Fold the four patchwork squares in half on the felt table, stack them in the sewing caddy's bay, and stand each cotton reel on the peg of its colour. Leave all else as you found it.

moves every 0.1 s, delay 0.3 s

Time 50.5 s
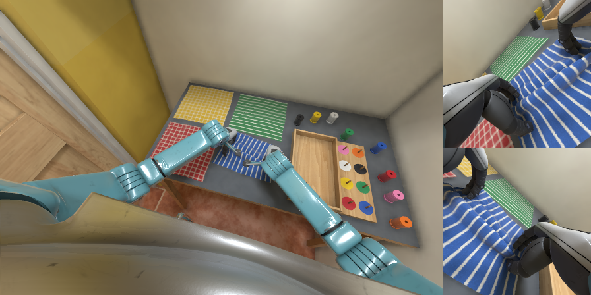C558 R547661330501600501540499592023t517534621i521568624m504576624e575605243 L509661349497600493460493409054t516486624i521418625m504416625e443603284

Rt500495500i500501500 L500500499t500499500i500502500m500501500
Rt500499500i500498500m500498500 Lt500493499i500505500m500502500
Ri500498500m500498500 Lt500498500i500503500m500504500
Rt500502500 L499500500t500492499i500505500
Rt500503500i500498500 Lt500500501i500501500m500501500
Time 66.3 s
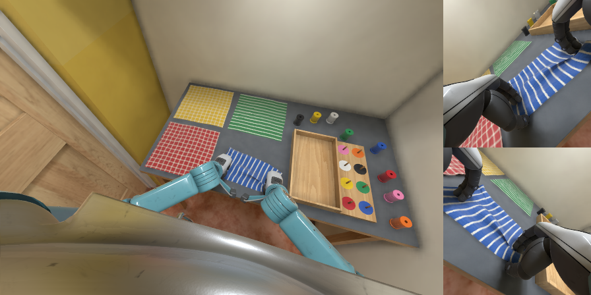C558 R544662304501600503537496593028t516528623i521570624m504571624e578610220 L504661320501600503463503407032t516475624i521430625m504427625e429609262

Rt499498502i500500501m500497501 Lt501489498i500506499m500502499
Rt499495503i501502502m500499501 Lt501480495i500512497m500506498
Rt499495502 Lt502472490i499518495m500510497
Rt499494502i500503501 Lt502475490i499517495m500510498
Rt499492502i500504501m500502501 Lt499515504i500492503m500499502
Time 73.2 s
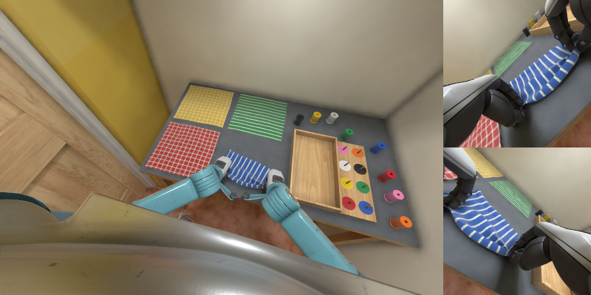C558 R544658304501600503537496593000t516544622i521557625m505555624e578610220 L504662318502600505465505406011t515465623i521440625m504438625e429610259

L500500500t503477489i499516493m500509497
Lt504474486i499519491m501510495
Lt504474486i499520491m501510496
Lt504474486m501510496
Lt504473486i500521490
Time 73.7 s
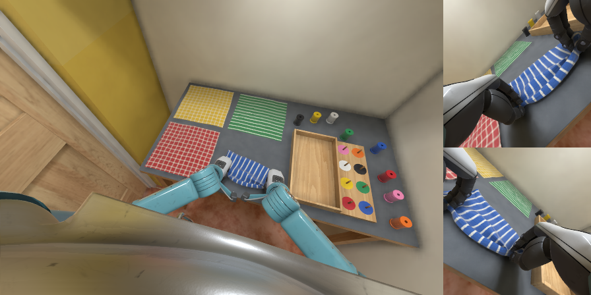C558 R544658304501600503537496593000t516544622i521557625m505555624e578610220 L504662318502600505465505406000t516457622i520443624m504441624e429610259

Lm500510495
Li496521490
Lt503473485i498522490m500511495
hold
R500499501 L500499500499499500500
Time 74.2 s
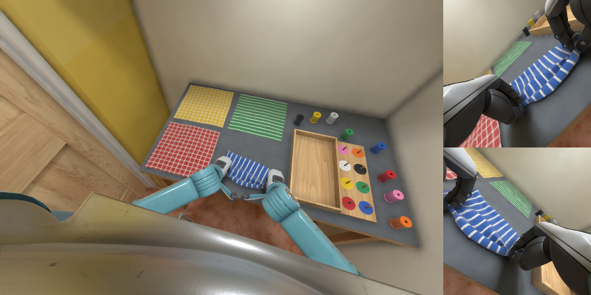C558 R544658304501600503537496593000t516544622i521557625m505555624e578610220 L504662318502600505465505406000t516457622i521442625m505442624e429610259

R500497501500499500500 L500495500t505472485i500523489
R500494502500497500500e506499504 L500489502499499500500t505472485
R501489503499496500500e509498506 L501481504499498500500
R502484505499496500500e508497508 L501475506499497501500
R503479509499496501500 L502471508498497501500
R504477512499497501500 L503471510498497500500
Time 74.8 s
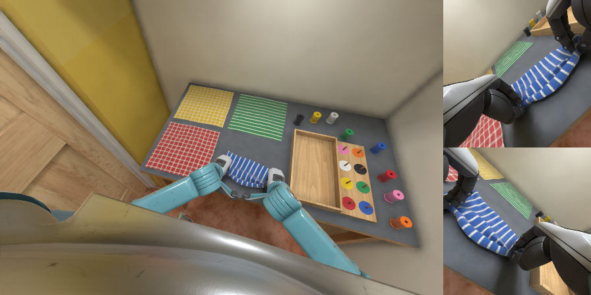C558 R544656304501600503534496594000t516544622i521557625m505555624e579609220 L504658318501600504466504406000t515457622i521442625m504443624e429610259

R505474516499497500500 L504472513498497500500
R505472518498498500500 L504473514e511498518
R505471519498498500500 L504473516499498501500e511497520
R505471518 L504473515
R505471517 L505472515
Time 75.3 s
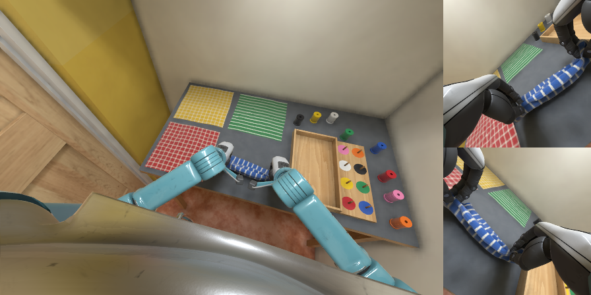C558 R546645310501600502528498596000t516544622i521557625m505555624e582608226 L505644323501600501471501404000t516456622i521442625m504443624e433610264

R505471516 L504472515
R505471516 L504472515e508491525
R504473515 L504472514e504488529
R504475513 L503474513e506488525
R503479511 L503479511e508492517
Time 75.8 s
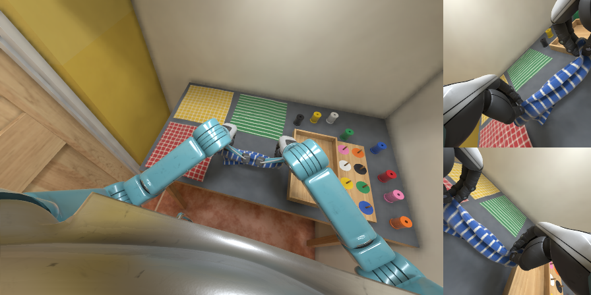C558 R548629319500600500527500596000t516544622i521557625m505555624e582605238 L507630331500600500473500404000t516456622i521442625m504443624e439608274

R502485507 L503485508
R501491504 L502492505
hold
hold
hold
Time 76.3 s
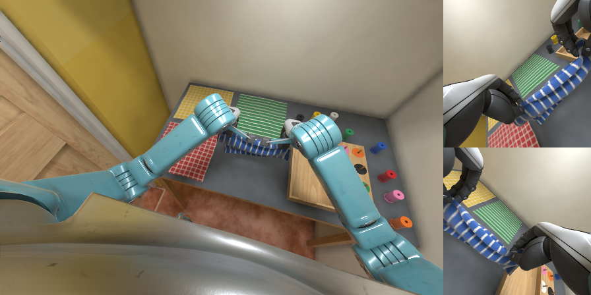C558 R550619325500600500527500596000t516544622i521557625m505555624e582602247 L509618336500600500473500404000t516456622i521442625m504443624e442603284

L500500500
hold
hold
hold
hold
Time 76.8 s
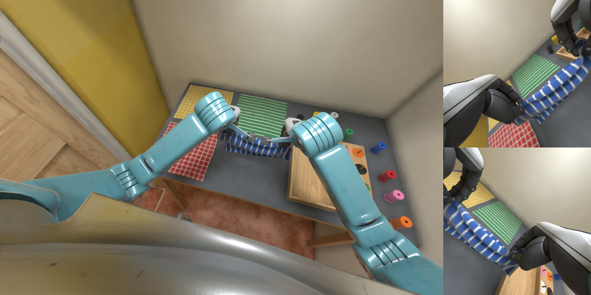C558 R550618325500600500527500596000t516544622i521557625m505555624e582602248 L509618337500600500473500404000t516456622i521442625m504443624e443603285

B501501497
B503503488
B506506476
B509509463
B512512452
B515514442
B517516434
